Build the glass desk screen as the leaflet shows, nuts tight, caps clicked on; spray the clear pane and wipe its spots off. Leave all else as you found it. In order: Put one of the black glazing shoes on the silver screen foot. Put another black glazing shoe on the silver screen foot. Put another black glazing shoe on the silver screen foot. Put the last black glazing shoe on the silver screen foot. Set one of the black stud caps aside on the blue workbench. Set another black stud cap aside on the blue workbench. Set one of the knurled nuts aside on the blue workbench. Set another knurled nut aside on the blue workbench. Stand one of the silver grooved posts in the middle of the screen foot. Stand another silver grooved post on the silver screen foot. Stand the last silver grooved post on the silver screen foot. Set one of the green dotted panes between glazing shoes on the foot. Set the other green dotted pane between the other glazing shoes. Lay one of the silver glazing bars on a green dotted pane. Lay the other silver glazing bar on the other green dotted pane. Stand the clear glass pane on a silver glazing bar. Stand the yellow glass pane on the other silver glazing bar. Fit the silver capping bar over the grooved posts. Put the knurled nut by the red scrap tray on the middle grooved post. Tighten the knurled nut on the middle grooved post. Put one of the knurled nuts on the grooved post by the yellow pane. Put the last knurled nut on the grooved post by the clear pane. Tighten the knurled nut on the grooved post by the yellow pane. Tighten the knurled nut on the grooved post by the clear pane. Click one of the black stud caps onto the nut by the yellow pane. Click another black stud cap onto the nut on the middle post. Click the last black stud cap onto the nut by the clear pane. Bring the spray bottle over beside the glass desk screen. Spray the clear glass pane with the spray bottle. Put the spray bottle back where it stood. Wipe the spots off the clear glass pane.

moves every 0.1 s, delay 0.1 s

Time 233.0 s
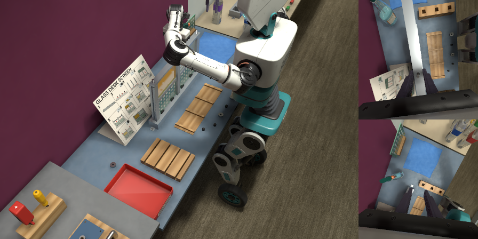C551 R544751661500600500597500475039e614709676 L494769581500600501587500451030e495701506

L498501502
L497500502
L497500501
L497501501
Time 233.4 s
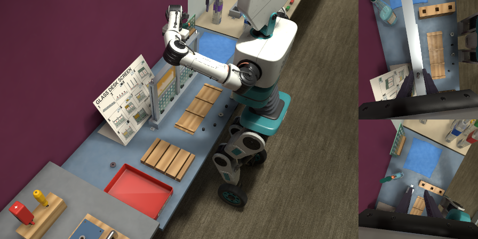C551 R544751661500600500597500475039e614709676 L494770582500600501587500451030e495702507

L498502501
L500503500
L501503499
L502502499
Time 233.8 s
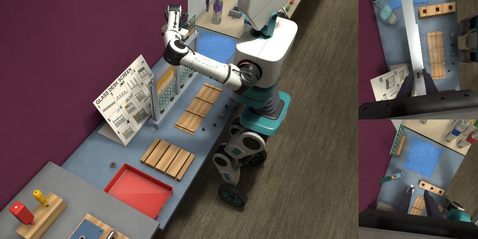C551 R545751661500600500597500475039e614709676 L493770582500600500587500451030e494702507

L501502499
hold
hold
L500499500500500500500
hold
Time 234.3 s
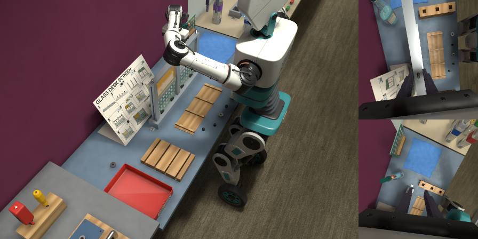C551 R544751661500600500597500475039e614709676 L493770582500600501587500451030e494702507

hold
hold
L500500500500500500512
hold
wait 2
